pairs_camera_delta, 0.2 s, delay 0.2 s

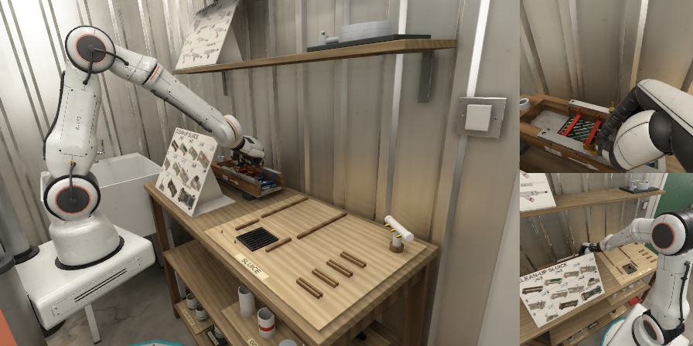R -79 -35 1206, -24 63 74, 77 -35 54, 0, tips 21 57 175, 25 75 177, 9 62 98, -14 59 87, -30 57 78. Base. Camera 483, -7 -94 -33

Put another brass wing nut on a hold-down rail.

position x=+0 y=+0 z=+0 grip=+23 thumb thumb_x=+0 thumb_y=-23 thumb_z=+1 index index_x=-3 index_y=+24 index_z=+1 middle middle_x=+0 middle_y=+0 middle_z=+6 ring ring_x=+0 ring_y=-2 ring_z=+5 little little_x=+0 little_y=-2 little_z=+5 | base forward=+0 left=+0 turn_left=+0.0
